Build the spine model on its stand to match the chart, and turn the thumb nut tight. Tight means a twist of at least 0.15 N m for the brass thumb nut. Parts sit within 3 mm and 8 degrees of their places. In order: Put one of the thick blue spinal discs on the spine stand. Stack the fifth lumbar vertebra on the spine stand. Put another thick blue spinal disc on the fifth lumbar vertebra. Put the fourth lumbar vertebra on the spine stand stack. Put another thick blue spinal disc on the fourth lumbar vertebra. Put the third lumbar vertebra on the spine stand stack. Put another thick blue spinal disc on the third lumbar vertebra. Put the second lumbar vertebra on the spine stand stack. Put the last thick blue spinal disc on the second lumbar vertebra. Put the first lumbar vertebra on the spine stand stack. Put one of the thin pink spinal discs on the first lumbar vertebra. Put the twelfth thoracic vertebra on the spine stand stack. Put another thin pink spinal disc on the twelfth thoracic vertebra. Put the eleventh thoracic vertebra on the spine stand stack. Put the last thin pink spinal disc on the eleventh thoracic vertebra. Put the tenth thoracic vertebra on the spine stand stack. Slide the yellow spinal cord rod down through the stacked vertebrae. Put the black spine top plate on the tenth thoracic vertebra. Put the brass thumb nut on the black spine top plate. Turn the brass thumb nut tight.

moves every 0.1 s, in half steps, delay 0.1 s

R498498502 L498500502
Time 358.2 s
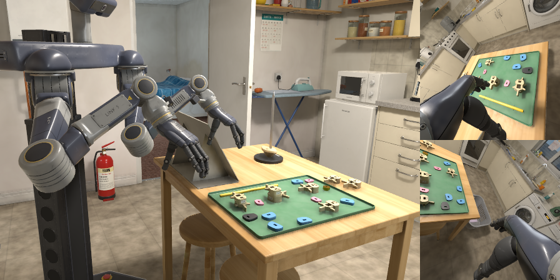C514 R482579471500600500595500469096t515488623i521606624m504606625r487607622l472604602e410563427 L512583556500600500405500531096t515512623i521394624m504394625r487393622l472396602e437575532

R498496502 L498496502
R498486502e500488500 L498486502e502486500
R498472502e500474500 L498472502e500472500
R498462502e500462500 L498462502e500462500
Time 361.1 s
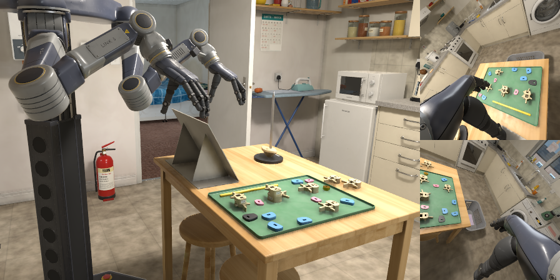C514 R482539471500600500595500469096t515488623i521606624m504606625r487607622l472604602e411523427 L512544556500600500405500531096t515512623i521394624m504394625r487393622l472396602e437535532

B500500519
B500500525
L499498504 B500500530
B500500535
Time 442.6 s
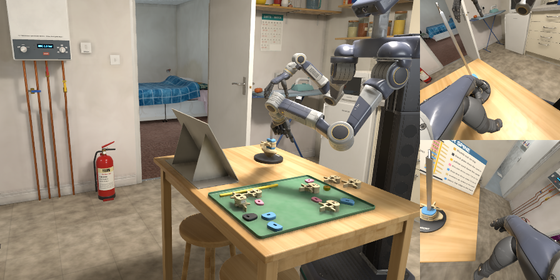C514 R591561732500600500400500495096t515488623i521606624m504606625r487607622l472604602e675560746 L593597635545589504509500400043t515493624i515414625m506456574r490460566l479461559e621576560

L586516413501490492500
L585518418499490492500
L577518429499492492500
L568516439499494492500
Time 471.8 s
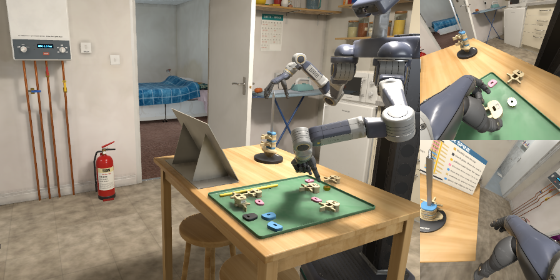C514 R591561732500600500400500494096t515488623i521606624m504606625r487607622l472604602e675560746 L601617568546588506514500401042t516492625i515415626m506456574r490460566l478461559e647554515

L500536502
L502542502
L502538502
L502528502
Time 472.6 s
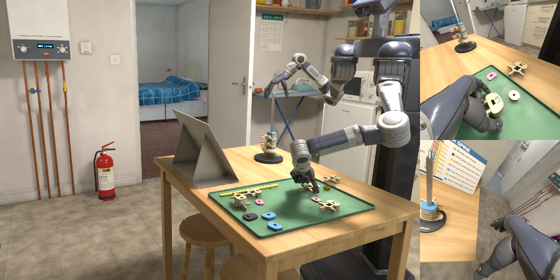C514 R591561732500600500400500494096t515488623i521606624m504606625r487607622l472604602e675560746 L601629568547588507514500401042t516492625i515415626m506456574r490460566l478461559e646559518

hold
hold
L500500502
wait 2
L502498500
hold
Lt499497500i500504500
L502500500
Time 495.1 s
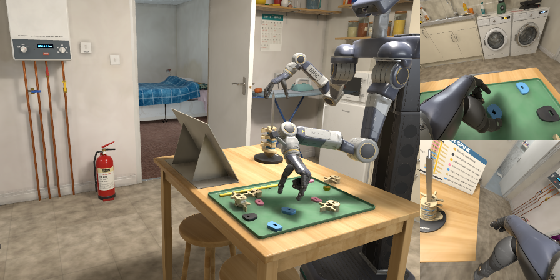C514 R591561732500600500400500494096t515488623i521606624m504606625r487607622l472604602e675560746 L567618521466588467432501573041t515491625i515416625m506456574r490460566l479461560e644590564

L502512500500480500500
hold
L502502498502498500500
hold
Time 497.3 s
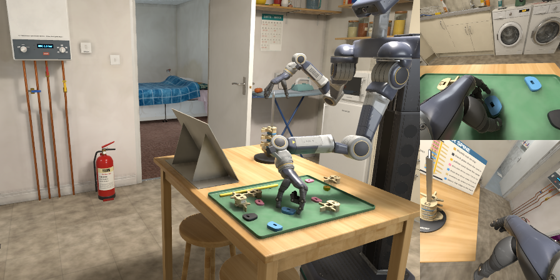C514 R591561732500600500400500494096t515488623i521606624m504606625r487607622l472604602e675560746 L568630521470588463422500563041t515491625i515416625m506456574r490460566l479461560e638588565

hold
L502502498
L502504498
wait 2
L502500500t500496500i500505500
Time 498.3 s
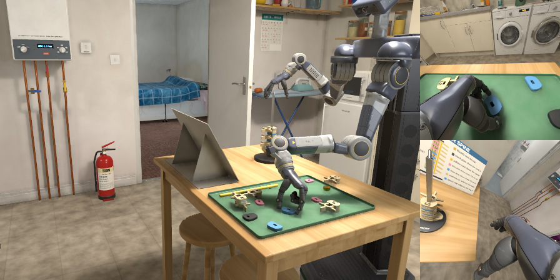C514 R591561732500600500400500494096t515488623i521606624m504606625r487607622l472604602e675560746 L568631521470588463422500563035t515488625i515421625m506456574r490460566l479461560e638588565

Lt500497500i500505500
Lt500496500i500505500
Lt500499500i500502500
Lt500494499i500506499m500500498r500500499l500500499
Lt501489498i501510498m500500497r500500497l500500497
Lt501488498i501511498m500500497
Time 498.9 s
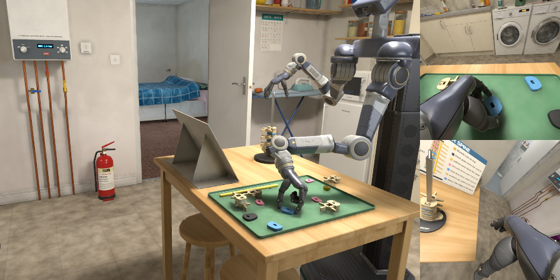C514 R591561732500600500400500494096t515488623i521606624m504606625r487607622l472604602e675560746 L568631521470588463422500563030t515486625i515425626m506456574r490460566l479461560e638588565

Lt501487499i501512498m500500497r500500497
Lm500500497r500500497l501500498
L502494500m500500497l501499498
L502476502m500500497r500500497l501499498
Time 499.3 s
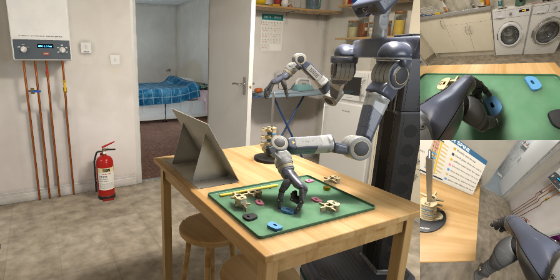C514 R591561732500600500400500494096t515488623i521606624m504606625r487607622l472604602e675560746 L568631521470588463422500563029t515484625i515426625m506456570r490460562l479460556e638588565

L501452506500502500500m500500497r500500497l500500498
L500428522500514500500
L500414545500528500500t500488498m500500497r500499497l500500498
L502414565500542500500
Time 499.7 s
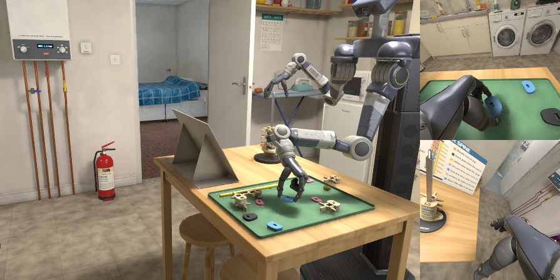C514 R591561732500600500400500494096t515488623i521606624m504606625r487607622l472604602e675560746 L567618525468588466427500568028t515484625i515426625m506456566r490460559l479460554e639588565

L500420577500552500500e533514504
L499430582500558500500m500499498r499499499l500499499
L496440580500558500500
L496446576500558500500
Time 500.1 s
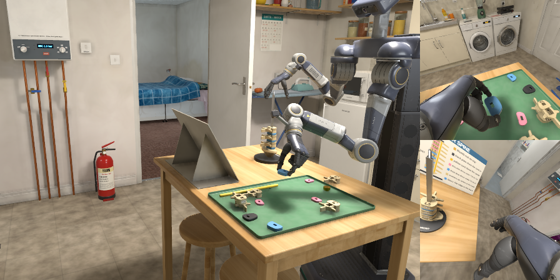C514 R591561732500600500400500494096t515488623i521606624m504606625r487607622l472604602e675560746 L566601543457588481460500592029t515484624i515426625m506455564r490459557l479459552e646591567

L498452576500558500500r500499499l500499499
L497454574500558502500
L498460565500554500500
L499476539500534500500
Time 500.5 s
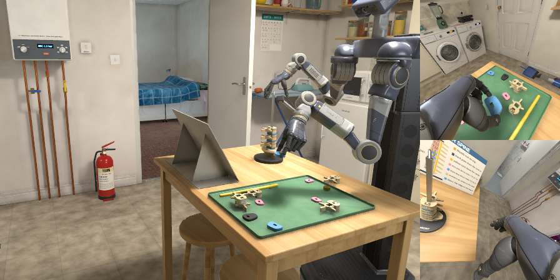C514 R591561732500600500400500494096t515488623i521606624m504606625r487607622l472604602e675560746 L565591561453588501503500600029t515484624i515426625m506455563r490458556l478458551e650593569

hold
L502500498
hold
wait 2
L499482529500524500500
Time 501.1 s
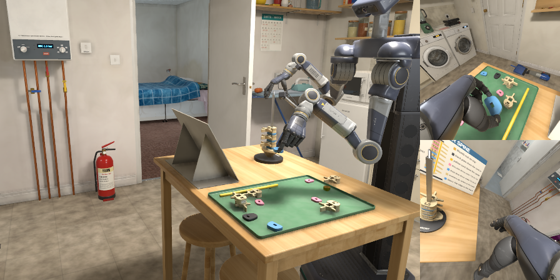C514 R591561732500600500400500494096t515488623i521606624m504606625r487607622l472604602e675560746 L565589564453588506513500599029t515484624i515426625m506455563r490458556l478458551e651593569

L496466558500550500500
L496460568500558500500
L496462568502558500500e483494487
L496462568502560500500e479492484
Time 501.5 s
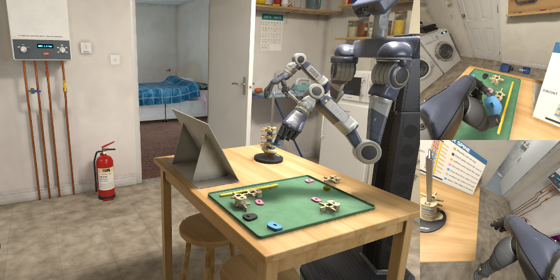C514 R591561732500600500400500494096t515488623i521606624m504606625r487607622l472604602e675560746 L564583575457588519541500591029t515484624i515426625m506455563r490458556l478458551e650592569

L496464566500558502500e473490485
L496464566500558502500e467488486
L496466566500558500500e461482485
L496466568500558500500
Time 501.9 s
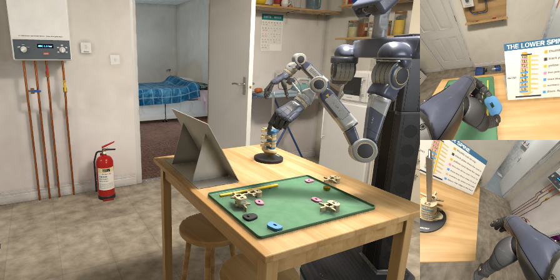C514 R591561732500600500400500494096t515488623i521606624m504606625r487607622l472604602e675560746 L563575591470588536577500564029t515484624i515426625m506455563r490458556l478458551e644590565

L496466568502558500500
L494466568502558500500
L494466570502558500500
L497466572502558500500
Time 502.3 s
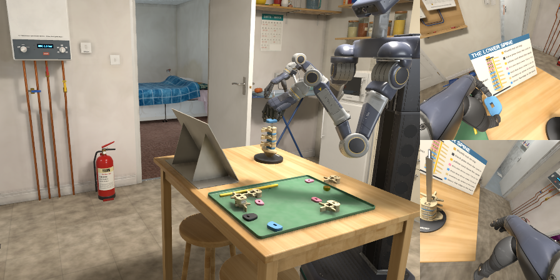C514 R591561732500600500400500494096t515488623i521606624m504606625r487607622l472604602e675560746 L562568607489589545597500524029t515484624i515426625m506455563r490458556l478458551e633585562

L497466574500558502500
L496466576500558502500
L496466578502558500500
L499466582502558500500
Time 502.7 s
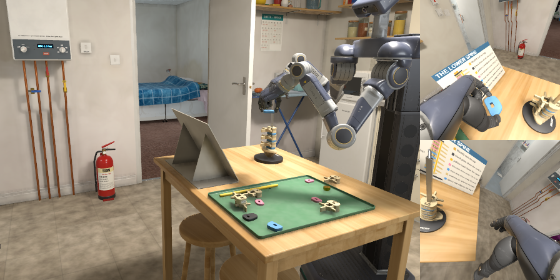C514 R591561732500600500400500494096t515488623i521606624m504606625r487607622l472604602e675560746 L562560624509589545598500479029t515484624i515426625m506455563r490458556l478458551e620576563

L499464584502556500500
L500464587502556500500
L502464591500558502500
L503462597500558502500
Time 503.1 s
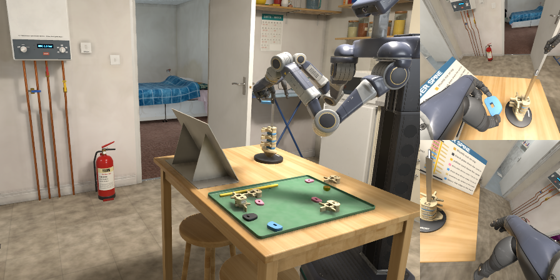C514 R591561732500600500400500494096t515488623i521606624m504606625r487607622l472604602e675560746 L562553643529588537579500439029t515484624i515426625m506455563r490458556l478458551e607563570

L506460601500556500500
L510464600502550500500
L515468593502544502500
L520478565500532502500
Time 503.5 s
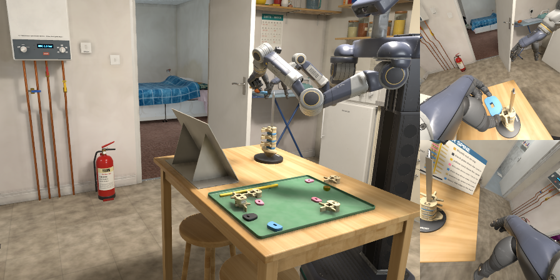C514 R591561732500600500400500494096t515488623i521606624m504606625r487607622l472604602e675560746 L563545665542588521546500411029t515484624i515426625m506455563r490458556l478458551e598546587

L523488538500520502500
L515496514
L506498501
hold
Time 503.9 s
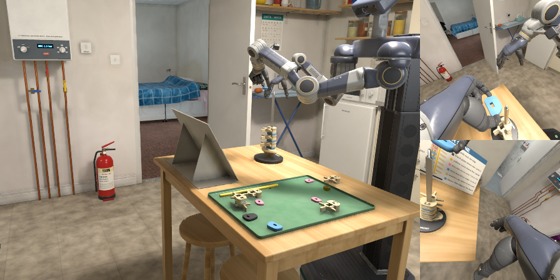C514 R591561733500600500400500494096t515488623i521606624m504606625r487607622l472604602e675560746 L567541675544589514529500404029t515484624i515426625m506455563r490458556l478458551e597537597

hold
L520502498502502498500e501510494
L536504499504502497500e500520490
L539504501504502497500
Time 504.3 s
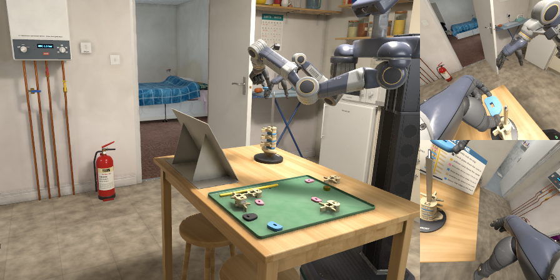C514 R591561732500600500400500494096t515488623i521606624m504606625r487607622l472604602e675560746 L568542676545588514529501404029t515484624i515426625m506455563r490458556l478458551e597539597

L535500500504502497500
L524500500502502498500
L512502500
L506506499
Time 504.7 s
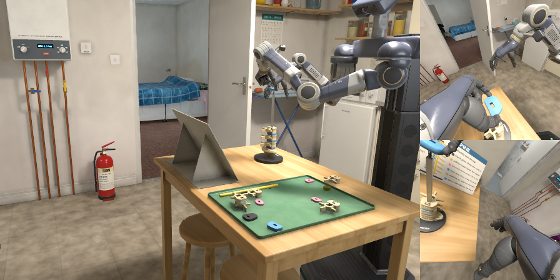C514 R591561732500600500400500494096t515488623i521606624m504606625r487607622l472604602e675560746 L575542676547587515528502404029t515484624i515426625m506455563r490458556l478458551e598543595

L504510497
L504516497
L504520497
L502522498
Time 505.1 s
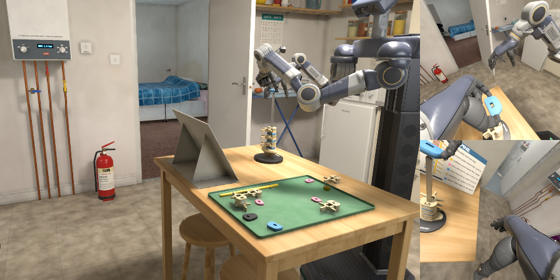C514 R591561732500600500400500494096t515488623i521606624m504606625r487607622l472604602e675560746 L576545676547587515528502404029t515484624i515426625m506455563r490458556l478458551e599545595

L502526498
L502536498
L502546498
L504562497
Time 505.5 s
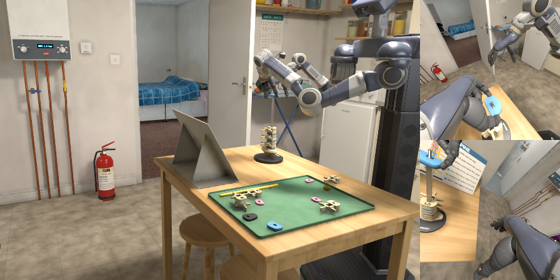C514 R591561732500600500400500494096t515488623i521606624m504606625r487607622l472604602e675560746 L576552676547587515528502404029t515484624i515426625m506455563r490458556l478458551e600549594

L504574497
L504580497
L502580500
L502580500
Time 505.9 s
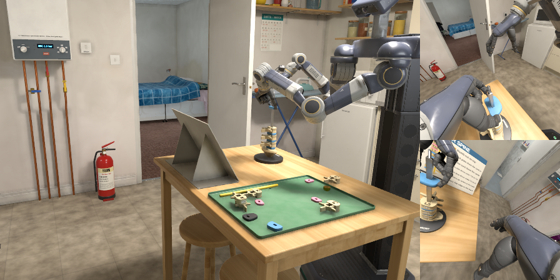C514 R591561732500600500400500494096t515488623i521606624m504606625r487607622l472604602e675560746 L576567676547587515528502404029t515484624i515426625m506455563r490458556l478458551e604558592

L504578497
L504568497500500500500
L502552500
L502532500
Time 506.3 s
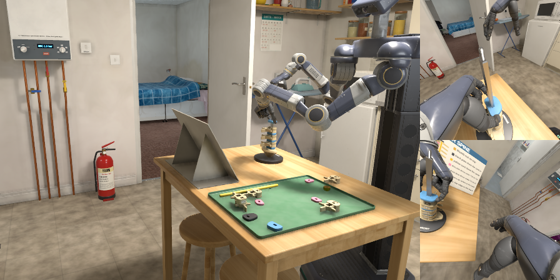C514 R591561732500600500400500494096t515488623i521606624m504606625r487607622l472604602e675560746 L576585676547587515528502404029t515484624i515426625m506455563r490458556l478458551e609565591

L504516497
hold
hold
L502504498t500494499i501506499e497496494
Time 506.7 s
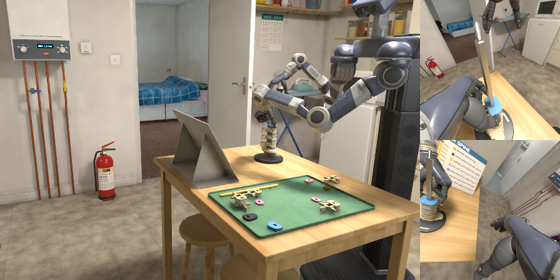C514 R591561732500600500400500494096t515488623i521606624m504606625r487607622l472604602e675560746 L576589676547587515528502404029t515484624i515426625m506455563r490458556l478458551e610567591

Lt500501500i500501500
L504502497t500501500i500498500
L504496497t500503500i500497500
L497478496t500503500i500496500
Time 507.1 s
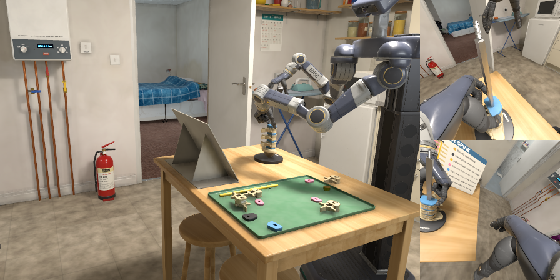C514 R591561732500600500400500495096t515488623i521606624m504606625r487607622l472604602e675560746 L576590676547587515528502404031t515486624i515424625m506455563r490458556l478458551e610566590

L488462492t500507500i500492500m500501503r500501502l500501501
L479460475t500504500i500494500m500501507r500502506l501502505
L473468454m500502507r500500505l500501503
L478484425500498500500m500501507r500501503l501502504
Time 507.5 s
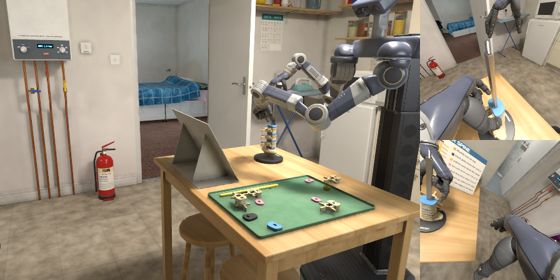C514 R591561732500600500400500494096t515488623i521606624m504606625r487607622l472604602e675560746 L573583674547587515528502404039t515491624i515417625m506456566r490459558l478459553e608563590

L486498401500496500500m500500505r500500502l501502503
L498510387500494500500r500500502
L507514385500492500500t500499500r500500502l500500502
L516518385500492500500m500500501r500500502
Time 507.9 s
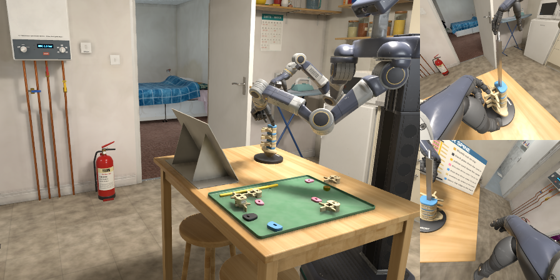C514 R591561732500600500400500494096t515488623i521606624m504606625r487607622l472604602e675560746 L569583654546587517531502405040t515491624i515416625m506457573r490459562l479462557e610568579

L520518387498494500500r500500502l500500501e544536439
L524520388498492500500r500500502l500500502e546532443
L526522387498492498500r500500502
L528522387498492498500
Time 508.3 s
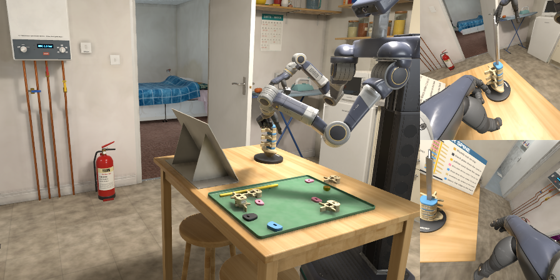C514 R591561732500600500400500495096t515488623i521606624m504606625r487607622l472604602e675560746 L573587629545587520537502407039t515490624i515416625m506457574r490459565l479461559e621577565

L530522387498492500500
L533522388500492500500
L533522390500490500500e555516455
L535524390498490500500e556504437
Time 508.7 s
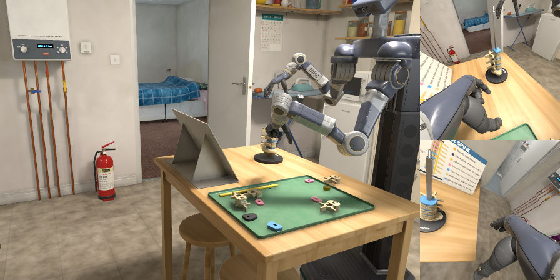C514 R591561732500600500400500494096t515488623i521606624m504606625r487607622l472604602e675560746 L579592604543587522544502410039t515490624i515416625m506457574r490459566l478461560e633583558

L537524390498492500500e557494431
L537524390498492500500e558488430
L535526390498490500500e560480430
L537526392500490498500e561472432
